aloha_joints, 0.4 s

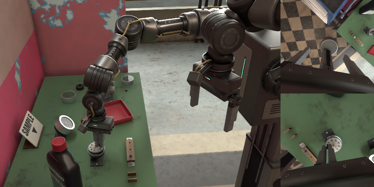R joints 93 -2 -117 63 -67 14 94, 598 -49 83, 1 0 -100, 90 -44 1, 8. L joints 158 43 -118 137 -70 49 -160, 330 281 418, 0 0 -100, 34 -94 0, 110. Torso joints 892. Base. Camera 618 833 862, -17 -82 -54, -98 21 -1
[2.765, 0.754, -2.060, 2.383, -1.219, 0.848, -2.795, 1.00, 1.628, -0.038, -2.038, 1.099, -1.169, 0.252, 1.636, 0.07, 0.892, 0.000, 0.000, 0.000]

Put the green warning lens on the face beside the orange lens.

[2.764, 0.754, -2.060, 2.383, -1.219, 0.848, -2.795, 1.00, 1.609, -0.044, -2.046, 1.079, -1.158, 0.247, 1.626, 0.07, 0.892, 0.000, 0.000, 0.000]
